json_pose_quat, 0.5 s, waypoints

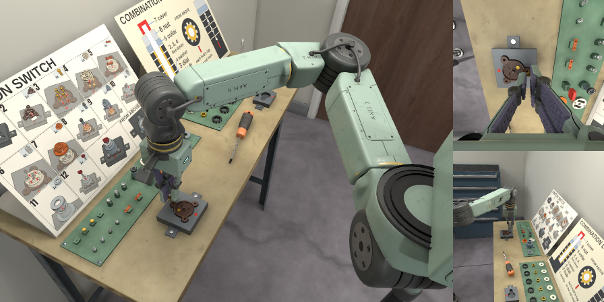R 642 -27 883, 1 0 -100, 100 2 1, 5. Base. Camera 359 332 1457, 28 -65 -71, -90 -43 4
{"arm": {"position": [0.642, -0.027, 0.883], "rotation": [0.001, 0.701, 0.713, 0.004], "gripper": 0.005}, "base": [0.000, 0.000, 0.000]}

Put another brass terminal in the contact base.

{"arm": {"position": [0.621, -0.040, 0.871], "rotation": [0.002, 0.703, 0.711, 0.001], "gripper": 0.000}}
